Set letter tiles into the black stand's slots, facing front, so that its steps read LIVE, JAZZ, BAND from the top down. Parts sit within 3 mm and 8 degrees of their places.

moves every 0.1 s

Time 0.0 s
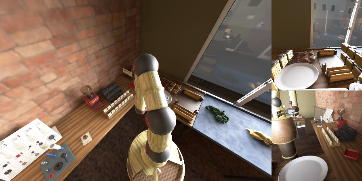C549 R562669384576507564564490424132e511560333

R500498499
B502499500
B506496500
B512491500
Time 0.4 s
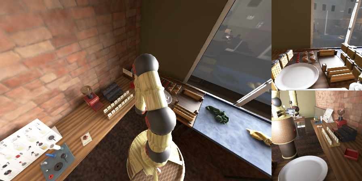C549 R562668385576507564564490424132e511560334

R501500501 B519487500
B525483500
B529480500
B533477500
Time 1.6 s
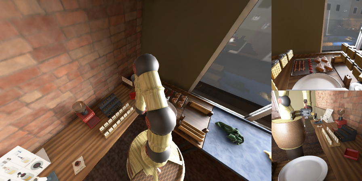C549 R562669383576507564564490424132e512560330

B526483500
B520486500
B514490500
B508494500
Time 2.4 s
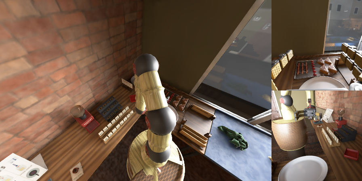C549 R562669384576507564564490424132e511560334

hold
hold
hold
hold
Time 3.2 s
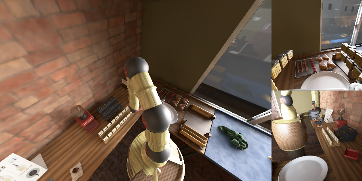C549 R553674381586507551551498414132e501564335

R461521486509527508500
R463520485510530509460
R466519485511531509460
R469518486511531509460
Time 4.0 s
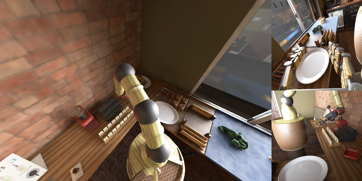C549 R525690370592528471464530412067e487579345

R473515490511532509460
R473515490511532509466
R473514489511532509500
R472514489511531509500
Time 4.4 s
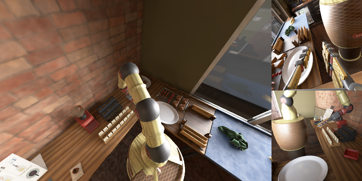C549 R512697365566545440425534443031e492581350

R471515490511531509500
R471515491512532509500
R470515491512532509500
R469515490511532510500
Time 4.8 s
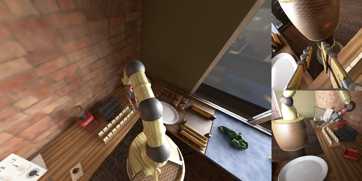C549 R499705362529562427405529487029e500579352

R468516490511532510500
R466517490511532509500
R463518489512532509500
R461519489512532509500
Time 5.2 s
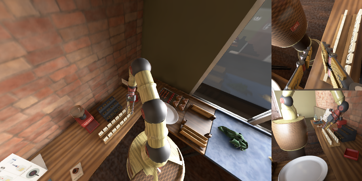C549 R483713357488575435407515535029e507574349

R460519489511530509500
R461519489509525508500
R469516491506518505500
R479511493504512503500
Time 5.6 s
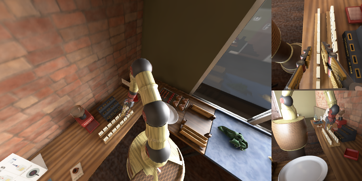C549 R468721354463579451422502563029e508572345

R489505496
R498500498501503501500
R501498499
hold
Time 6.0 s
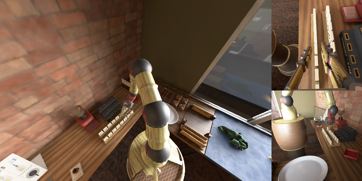C549 R466722354460579454425500566029e508572344

hold
hold
R500498498
R500497498
hold
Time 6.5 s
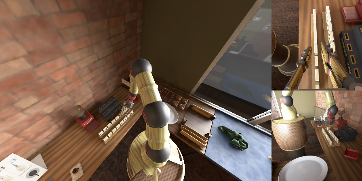C549 R466722353460579454425500566029e508572344

hold
hold
R496509492501499500500
R492521486
R489532480
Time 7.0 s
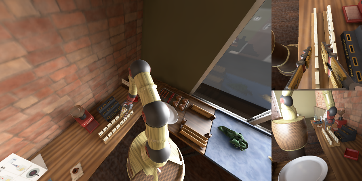C549 R464726351460579454424500565029e505574345

R488537481
R493539485
R498535493501500500500
R501526498
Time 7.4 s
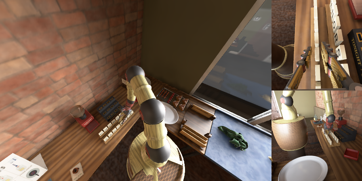C549 R461743345461579454424500565029e500587351

R501517499
R501508499
hold
hold
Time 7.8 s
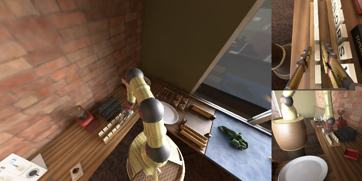C549 R461748345460579454424500565029e499591352

hold
R500499499500500500471
hold
hold
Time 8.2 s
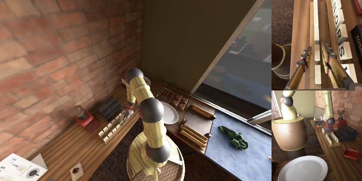C549 R461748345460579454424500565029e499591352

hold
hold
hold
hold
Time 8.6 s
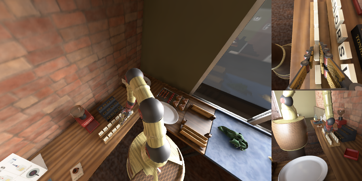C549 R461748345460580454424500565014e499591352

hold
hold
hold
R501497499
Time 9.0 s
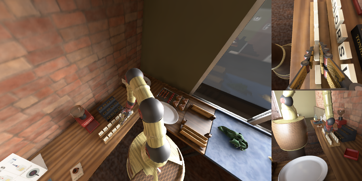C549 R461748345460580454424500565013e499591352

R501491499
R501482499
R501472499
R500463500
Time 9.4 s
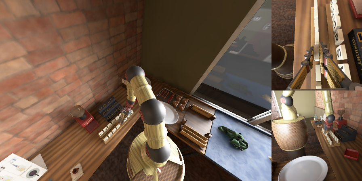C549 R462739345460580455424499565013e500585349

R496455506
R493451513
R487456525499499500500
R481464535
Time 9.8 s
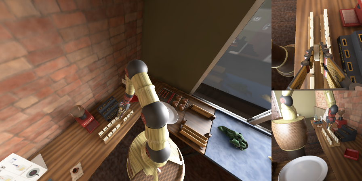C549 R457721354461580455424499565013e502572343

R477473543499498500500
R475478546
R475480546
R476480545
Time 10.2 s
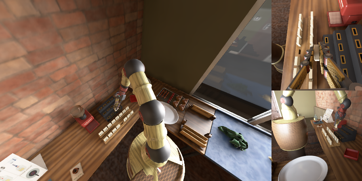C549 R447711372462580453423501563013e499573345

R476480545501499501500
R476481545
R475484546
R476488546
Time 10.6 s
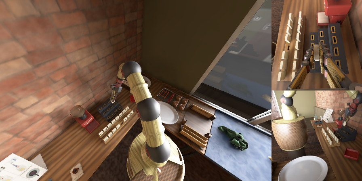C549 R436705393462580453422500562013e495579351

R476492544500500501500
R478495540
R483498532
R489500522
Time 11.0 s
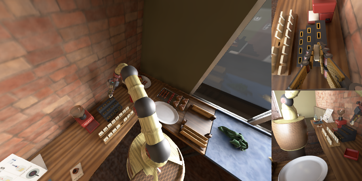C549 R428703408462579452421500562013e491592358

R495500510
hold
R500497498
hold
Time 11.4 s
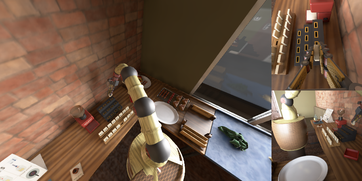C549 R426703410462579453422499562013e491594360

R500501499
R500511498
R499520497499500499500
R499524497
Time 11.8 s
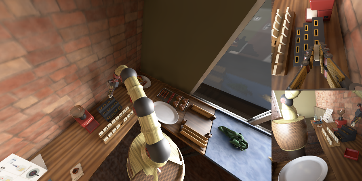C549 R426710410463579452422501562013e490598361

R500522498
R501515498
R502509498
R501506498
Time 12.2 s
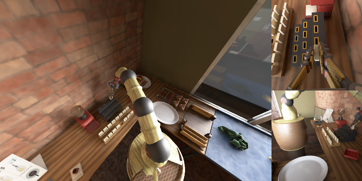C549 R426717410463579452422501562013e489602362

R500506498
R500506499
R500506499
R501504498
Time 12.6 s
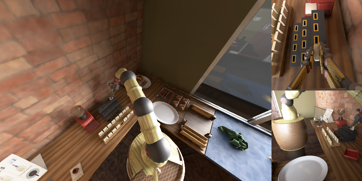C549 R426720410463579452422501562013e489605363

hold
hold
hold
hold
hold
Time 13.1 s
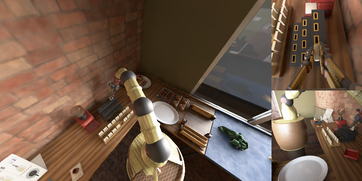C549 R426720410463579452422501562013e489605363

R500499499500500500516
hold
hold
hold
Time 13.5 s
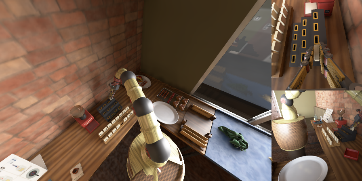C549 R426720410463579452422501562016e489605363

hold
hold
hold
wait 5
R501497498
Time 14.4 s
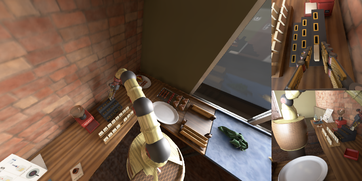C549 R426720410463579452422501562029e489605363

hold
hold
hold
R501485499
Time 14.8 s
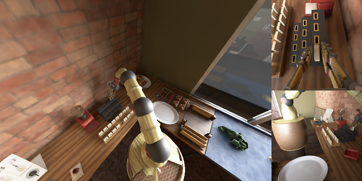C549 R426720409463579452422501562029e489605363

R502473497
R509468488
R518475476
R525492468
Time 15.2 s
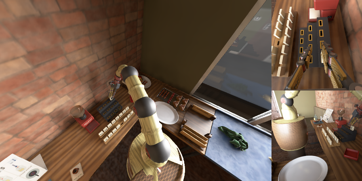C549 R431709403462579453422500563029e492593359

R530510463500501500500
R531521461
R530522462499501501500
R530524461499501500500
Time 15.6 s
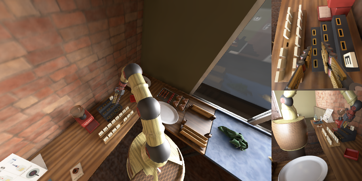C549 R444718387460579453423500564029e497585355

R531524462500501500500
R528523464500501500500
R526522467
R520519474
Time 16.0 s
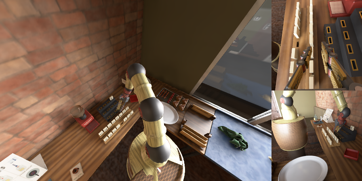C549 R455728373459579453424500565029e501584354

R514514481
R507507490
hold
hold
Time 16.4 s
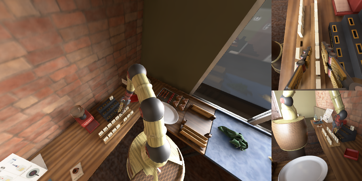C549 R458732370460579453424500565029e503585354

R498508496
R496517494
R495523493
R495522496
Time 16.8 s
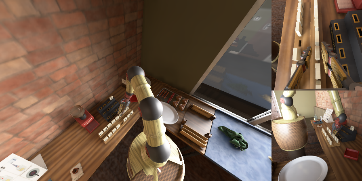C549 R456739368460579453424500565029e501590356

R498518496
R500511498501501500500
R501504499
hold
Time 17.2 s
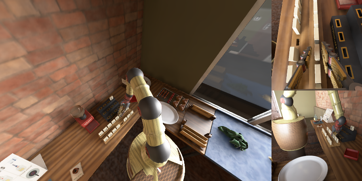C549 R456744367460579453424500565029e500595357

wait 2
R500499499
hold
R500499499
Re495503507
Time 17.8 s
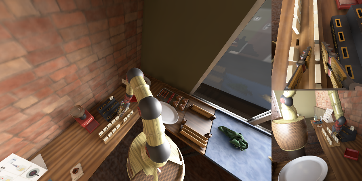C549 R456744368460579454424500565029e500595357

R500499499
R500499499
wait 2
R500498499500500500471
hold
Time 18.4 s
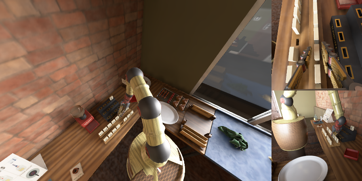C549 R456744368460579454424500565029e499595358

hold
hold
hold
hold
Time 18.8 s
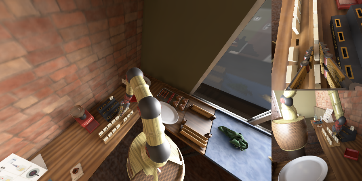C549 R456744368460579454424500565013e499595358

hold
hold
hold
hold
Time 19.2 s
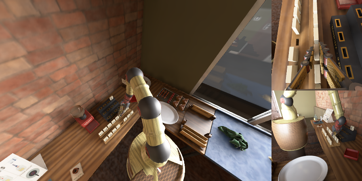C549 R456744368460579454424500565013e499595358

R501495499
R501488499
R500477499
R500468498
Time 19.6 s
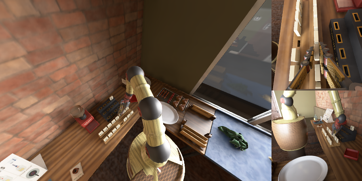C549 R456738368460579454425500566013e500591356

R496459502500499500500
R490453507
R481453515
R473459521499498499500
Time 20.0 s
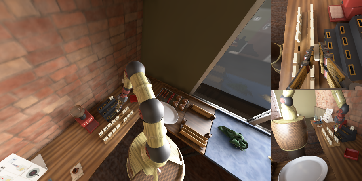C549 R450719373460579454424500565013e500579350

R467464526
R465469529500498500500
R463472530
R462476530500499501500
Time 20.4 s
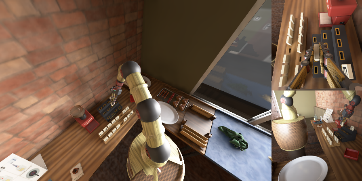C549 R435707385463579452422501563013e494578349

R462481529
R464488529
R469494525
R477499519
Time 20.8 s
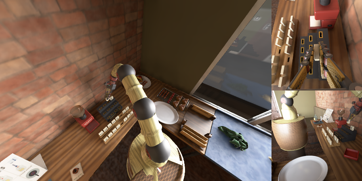C549 R420703397463579452422501562013e488586353

R486500511
hold
hold
R502498499
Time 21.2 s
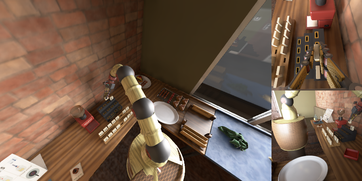C549 R418703399462579452422500563013e486589354

hold
R501505500
R501516501499499501500
R502523501
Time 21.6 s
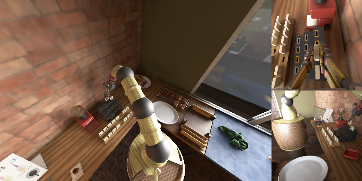C549 R418708400462579451421501562013e485592356

R502524500
R502518499
R502512498
R501507498
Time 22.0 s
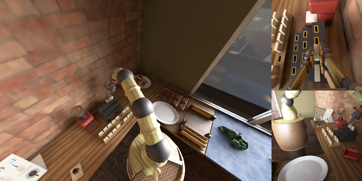C549 R418716399462578451421500562013e485598358

R501506499500500500500
R501507499
R501507499
R501505499
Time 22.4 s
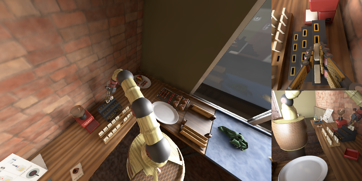C549 R418720399462578451421501562013e484600359

R501501499
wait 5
R502497500
hold
hold
R502497499500500500516
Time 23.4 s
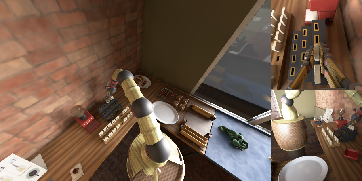C549 R418720399462578451421501562013e484601359

hold
R501498499
hold
hold
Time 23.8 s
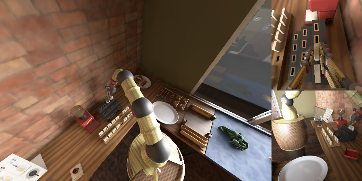C549 R418720399462578451421500562017e484601359

hold
hold
R501498499
hold
hold
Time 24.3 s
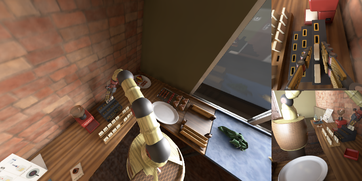C549 R418720399462578451421501562029e484601359

R501486499
R502474498
R510467492
R520472484
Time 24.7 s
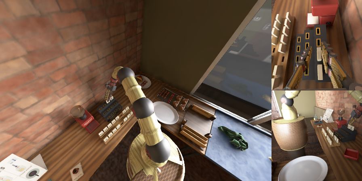C549 R421710397462578451422500562029e486594356

R529487477500501500500
R536504472
R538515470500501499500
R537517472
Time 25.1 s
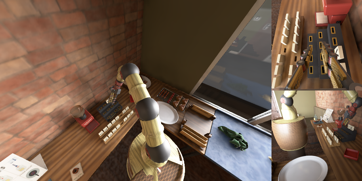C549 R435712386461579452423500564029e493583352

R538519470501501499500
R538519470
R538517470
R537517470500501500500
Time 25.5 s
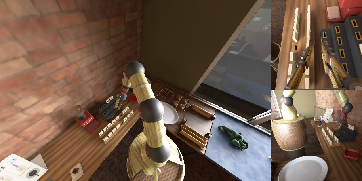C549 R451721374460579453424500565029e500580350

R537519470
R537520470500501499500
R534520473
R530519476
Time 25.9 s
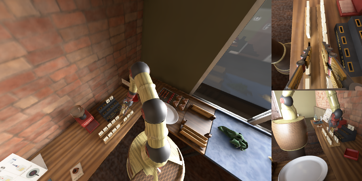C549 R466730362459579454425500566029e506580351

R523517481
R516513486
R509507492
Re497500505
